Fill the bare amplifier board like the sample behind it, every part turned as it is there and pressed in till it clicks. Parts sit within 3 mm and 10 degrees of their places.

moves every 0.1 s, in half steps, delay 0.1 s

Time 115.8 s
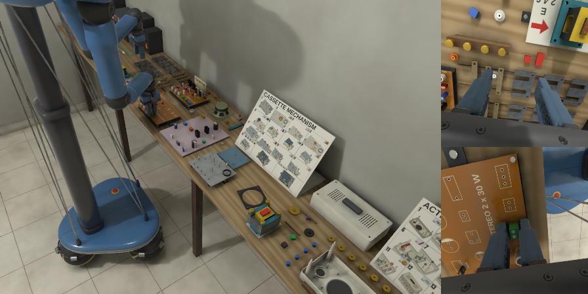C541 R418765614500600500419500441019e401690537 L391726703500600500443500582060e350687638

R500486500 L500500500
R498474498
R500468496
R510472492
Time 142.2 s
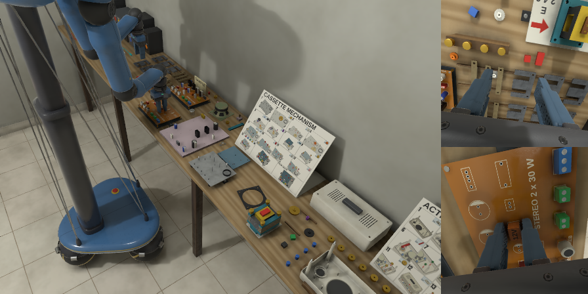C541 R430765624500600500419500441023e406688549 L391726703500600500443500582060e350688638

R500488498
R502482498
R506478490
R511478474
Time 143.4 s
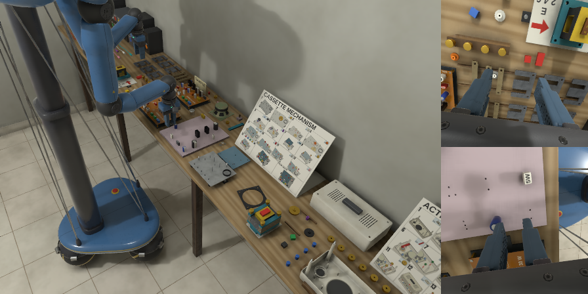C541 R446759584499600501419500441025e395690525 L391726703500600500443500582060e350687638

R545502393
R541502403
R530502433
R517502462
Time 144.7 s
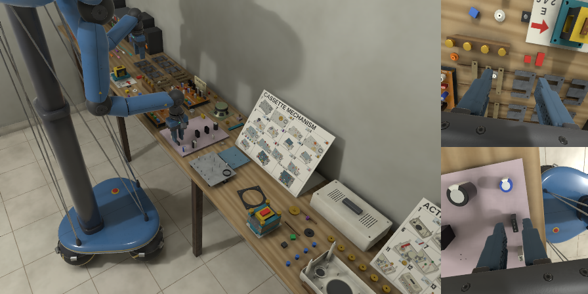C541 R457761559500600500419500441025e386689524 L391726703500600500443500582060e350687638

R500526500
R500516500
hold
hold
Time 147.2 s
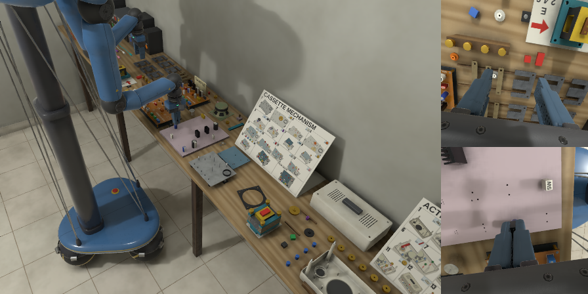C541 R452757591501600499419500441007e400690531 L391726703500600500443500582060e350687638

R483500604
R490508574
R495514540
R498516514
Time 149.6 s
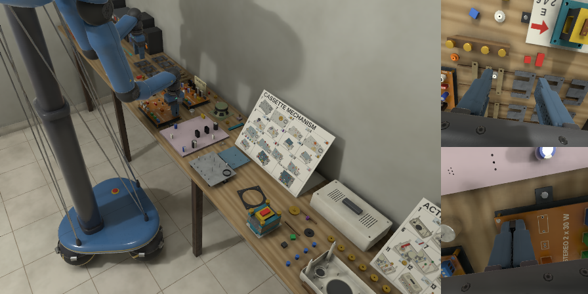C541 R448764615500600500419500441007e409688548 L391726702500600500443500582060e350687638

R498502500500500500510
R498500500500500502508
hold
hold
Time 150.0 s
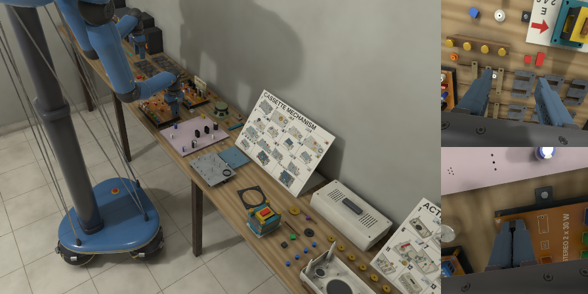C541 R448764615500600500419500441007e409688547 L391726703500600500443500582060e350688638

hold
hold
R502498500
R502488500
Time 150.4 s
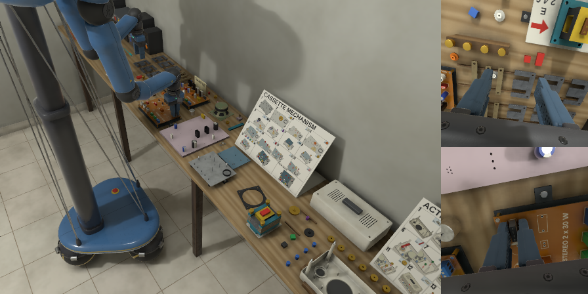C541 R448764615500600500419500441015e409688547 L391726703500600500443500582060e350687638

R502478500
R508474498
R522476499500500500512
R554486501
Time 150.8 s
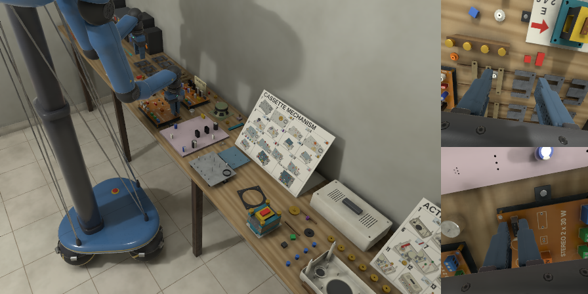C541 R449761615500600500419500441015e409688547 L391726703500600500443500582060e350687638

R582494502
R596500501500502500500
R600500501
R598500503
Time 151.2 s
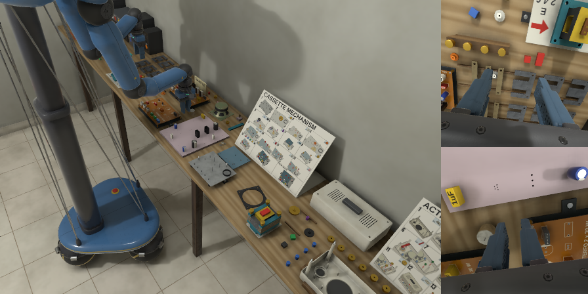C541 R465759615499600500419500442027e417686553 L391726703500600500443500582060e350687638

R588498502
R562500500
R534502499
R512504498
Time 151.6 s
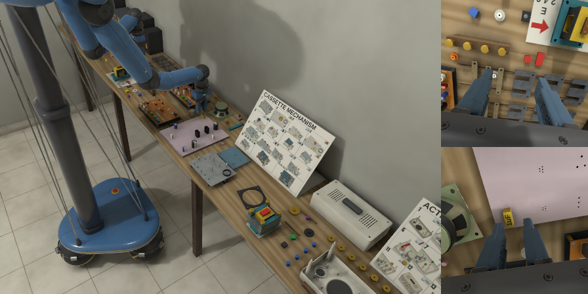C541 R484759616499600500419500442027e429680561 L391726703500600500443500582060e350687638

R504502500
hold
hold
hold
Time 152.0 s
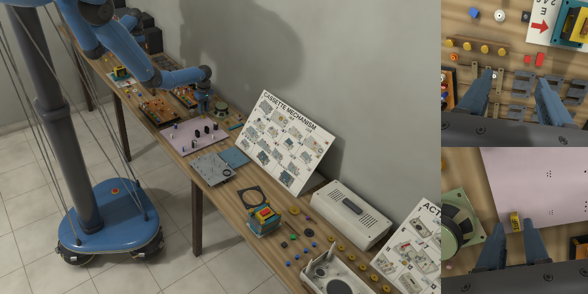C541 R486760615500600500419500442027e431679561 L391726703500600500443500582060e350687638

hold
R498506500
R498514500
R498524500
R500532500
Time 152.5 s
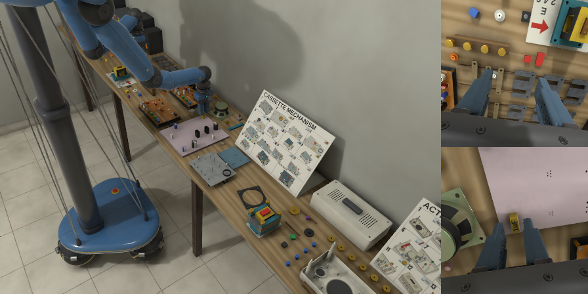C541 R485761615500600500419500442027e431679562 L391726703500600500443500582060e350687638

R500526500
R502514500
R500508500
hold
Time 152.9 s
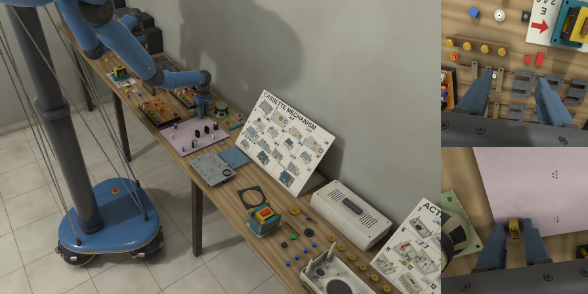C541 R485767616500600500419500442027e433677564 L391726703500600500443500582060e350687638

hold
R498498498500500500473
hold
R500500500
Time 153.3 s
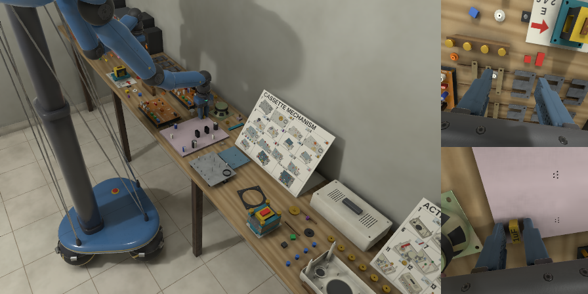C541 R485767615500600500419500442027e433677564 L391726703500600500443500582060e350687638

hold
hold
hold
hold
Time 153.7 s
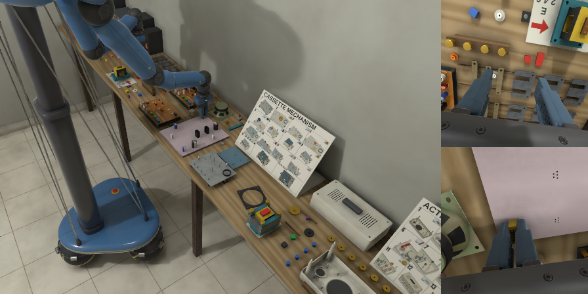C541 R485767616500600500419500442010e433677564 L391726703500600500443500582060e350687638

hold
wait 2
R500492500
R500480500
R500462500
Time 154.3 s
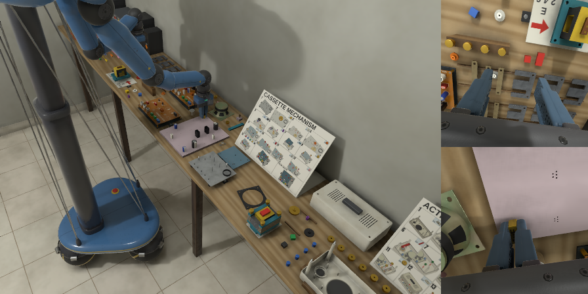C541 R485766616500600500419500442010e433677563 L391726703500600500443500582060e350687638

R498450498
R488460498
R470476495
R434488492
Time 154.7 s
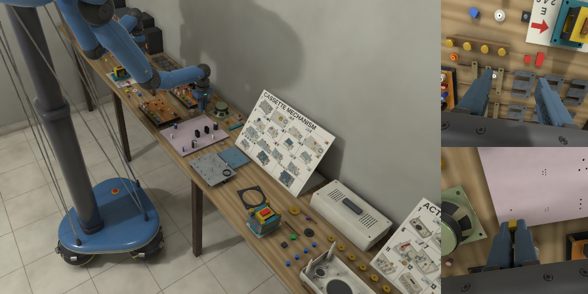C541 R483757615500600500419500442010e429680560 L391726703500600500443500582060e350687638

R400498487
R382502485
R374500485
R378500485
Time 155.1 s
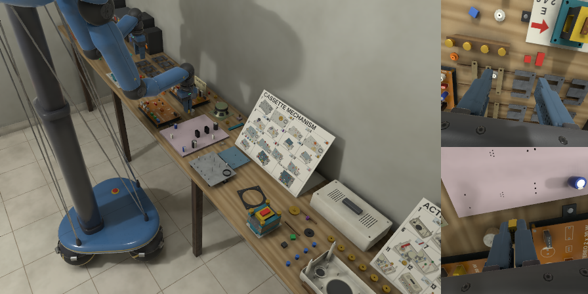C541 R461756613500600500419500442010e415686551 L391726703500600500443500582060e350687638

R390502485
R424510490
R458520495
R482524500
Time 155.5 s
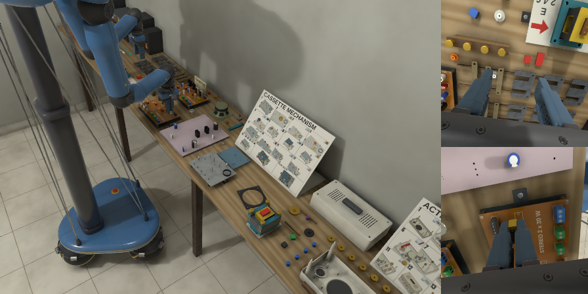C541 R441757610500600500419500442010e404690540 L391726703500600500443500582060e350687638

R496522500
R500512500
hold
hold
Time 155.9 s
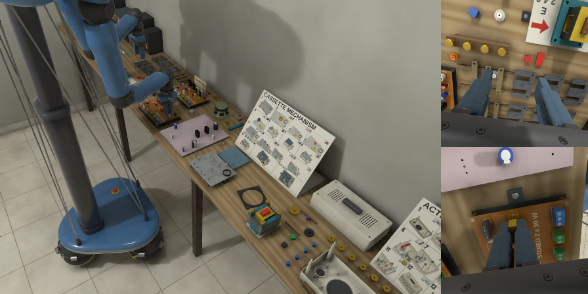C541 R440761610500600500419500442010e404690539 L391726703500600500443500582060e350687638

hold
R500502500
R500506500
R502510500
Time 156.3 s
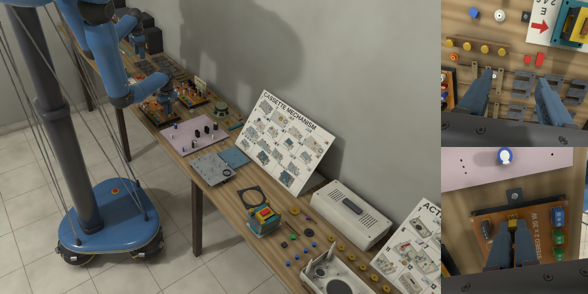C541 R440762610500600500419500442010e404690539 L391726703500600500443500582060e350687638

R502510500
R500508500
R500510500
R500512500
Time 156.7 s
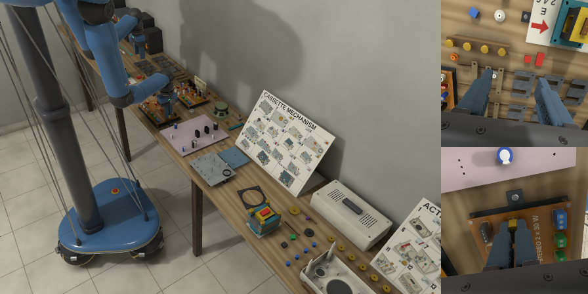C541 R440763610500600500419500442010e404690540 L391726703500600500443500582060e350687638

R500516500
R500520500
R500522498
R500522498
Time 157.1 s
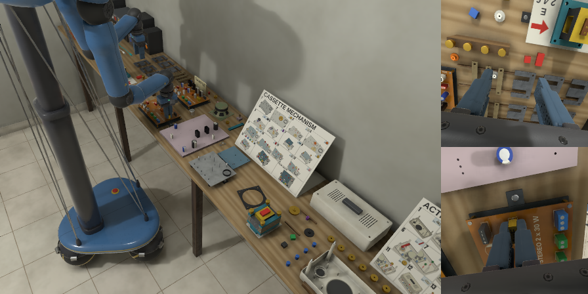C541 R440764610500600500419500442010e404689540 L391726703500600500443500582060e350687638

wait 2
R500510498
R500502498500500500510
R500500498500500500508
hold
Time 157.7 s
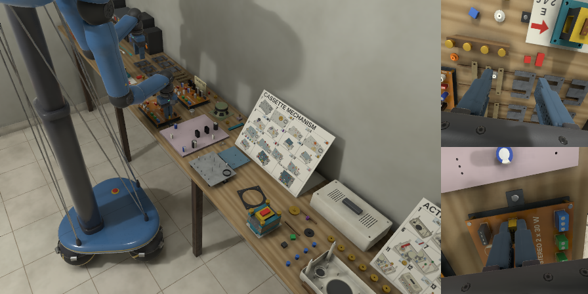C541 R440765610500600500419500442010e404690540 L391726703500600500443500582060e350688638

hold
hold
hold
R500498500
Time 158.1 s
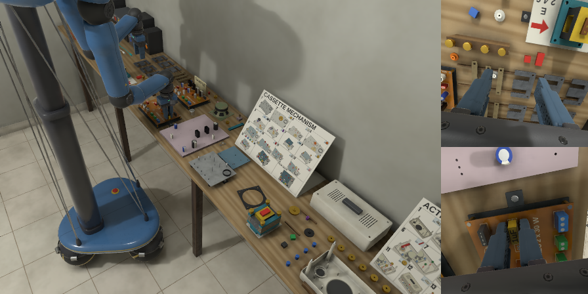C541 R440765609500600500419500442018e404690540 L391726703500600500443500582060e350687638

R500488500
R500476498
R502472490
R505474474500500500507
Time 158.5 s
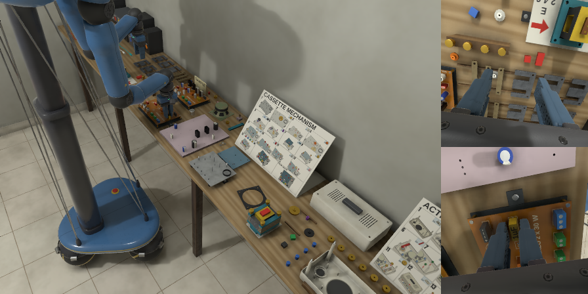C541 R440762609500600500419500442018e404690539 L391726703500600500443500582060e350687638

R511486444
R518496416
R523500401
R523500397
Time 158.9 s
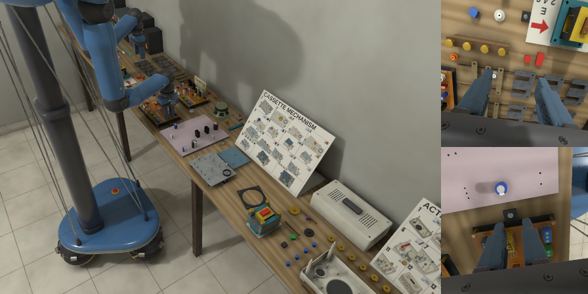C541 R442758598500600501419500442025e399690531 L391726703500600500443500582060e350687638

R523500399
R520500407
R514500434
R509500466
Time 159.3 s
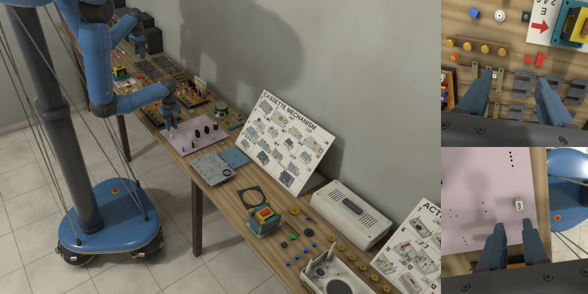C541 R447758576499600501419500442025e389689521 L391726703500600500443500582060e350687638

R504500486
hold
hold
hold
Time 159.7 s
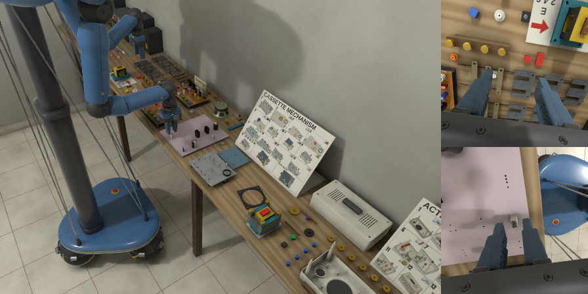C541 R448758571500600501419500442025e387689520 L391726703500600500443500582060e350687638

R500506500
R502514500
R502526500
R500534500
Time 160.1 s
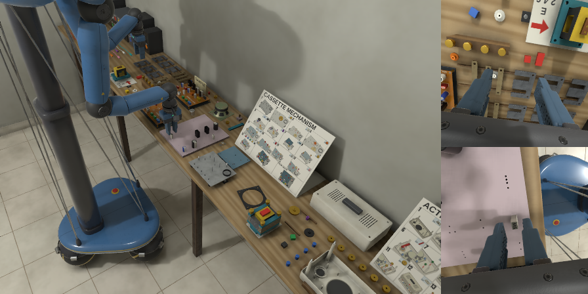C541 R448760571500600500419500442025e387689521 L391726703500600500443500582060e350687638

R500528500
R500518500
R500508500
hold
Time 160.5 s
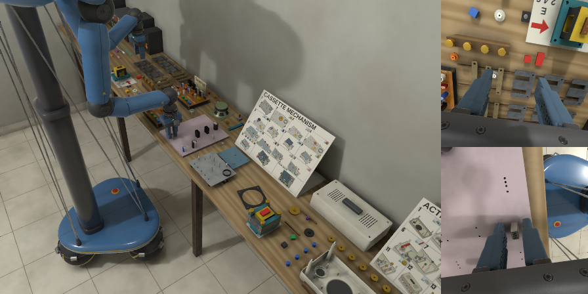C541 R448766571500600500419500442025e388689521 L391726703500600500443500582060e350687638

hold
R500500500500500500475
hold
hold
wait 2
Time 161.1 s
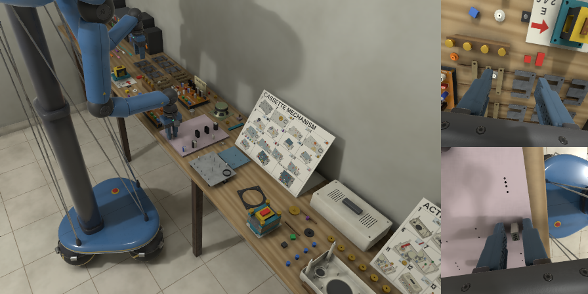C541 R449766571500600500419500442019e388689521 L391726703500600500443500582060e350687638

hold
hold
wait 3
R500490500
R500478500
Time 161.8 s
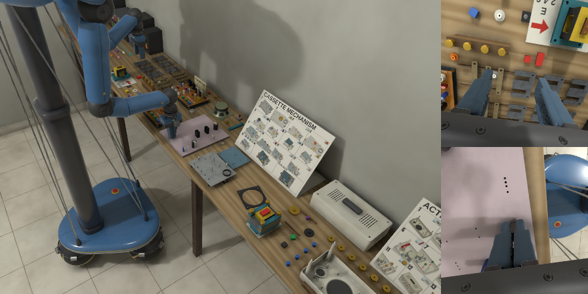C541 R449766571500600500419500442008e388689521 L391726703500600500443500582060e350687638

R498460500
R498448502
R494456508
R487472522
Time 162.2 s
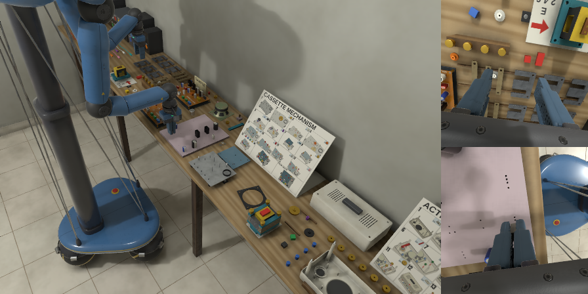C541 R448758571500600501419500442008e387689520 L391726703500600500443500582060e350687638

R473488549
R460496575
R452500589
R447500595
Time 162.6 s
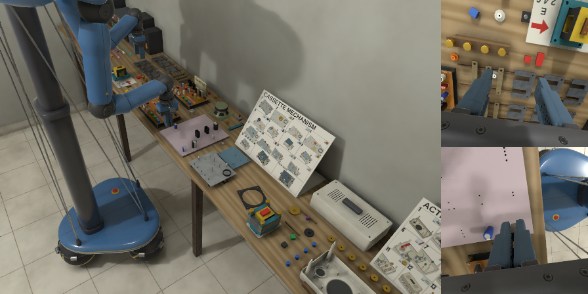C541 R443754581500600500419500442008e391689521 L391726703500600500443500582060e350687638

R447500597
R447500597
R447500595
R447500595
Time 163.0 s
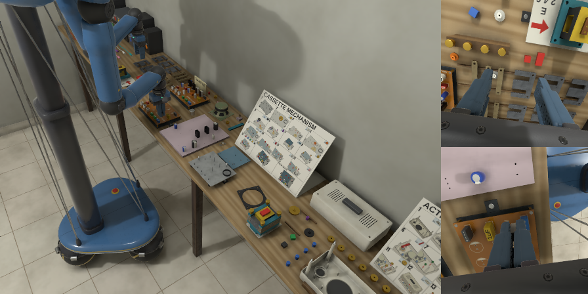C541 R431755602500600500419500442008e399690529 L391726703500600500443500582060e350687638

R450500593
R454502585
R468510559
R483520532
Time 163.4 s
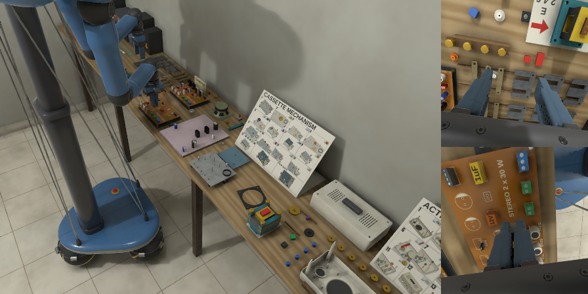C541 R420755622500600500419500442008e403689544 L391726703500600500443500582060e350687638

R494526512
R498524502500500500500
R500514498
hold
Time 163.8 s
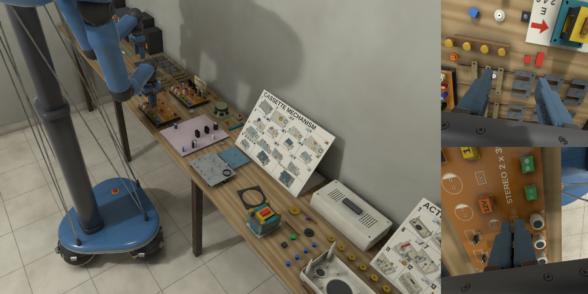C541 R418760627500600500419500442008e403688549 L391726703500600500443500582060e350687638

hold
hold
R500502500
R500506500
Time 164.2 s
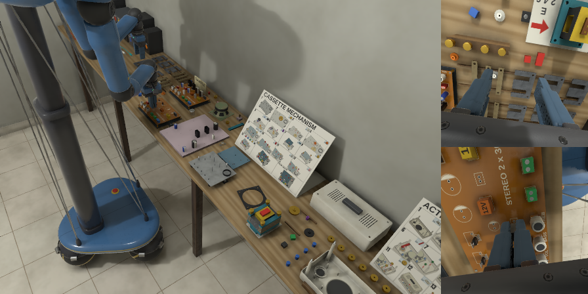C541 R418761626500600500419500442008e403688549 L391726703500600500443500582060e350687638

R500508500
R500510500
R500510500
R500510500
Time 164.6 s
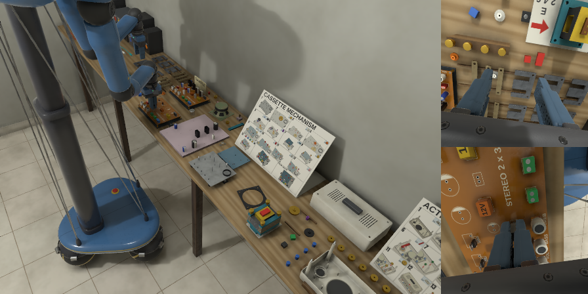C541 R418762626500600500419500442008e403688549 L391726703500600500443500582060e350687638

R500512500
R500514500
R500516500
R500514498
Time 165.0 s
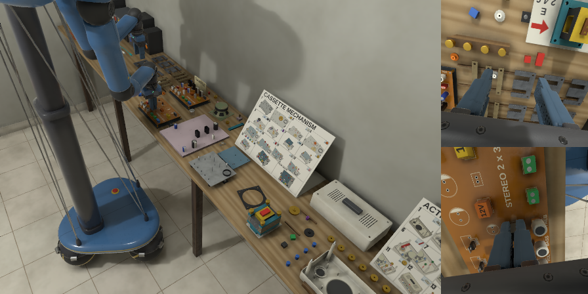C541 R418764626500600500419500442008e403688550 L391726703500600500443500582060e350687638

R500516498
hold
hold
R500508498
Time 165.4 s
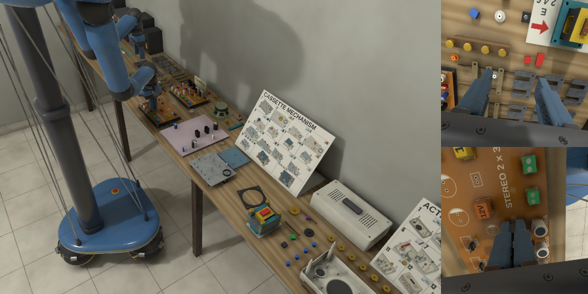C541 R418764626500600500419500442008e403688550 L391726702500600500443500582060e350687638

R500502498500500500510
R500500498500500500508
hold
hold
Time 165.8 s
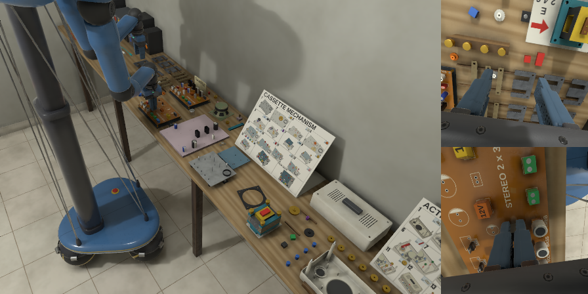C541 R418764626500600500419500442008e403688549 L391726703500600500443500582060e350688638

hold
hold
hold
R500494502
R500488500
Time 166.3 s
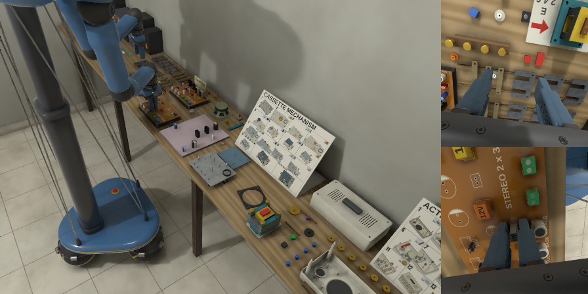C541 R418764626500600500419500442016e403688549 L391726703500600500443500582060e350687638

R500478500
R502470498
R510474492
R522484483498500500509
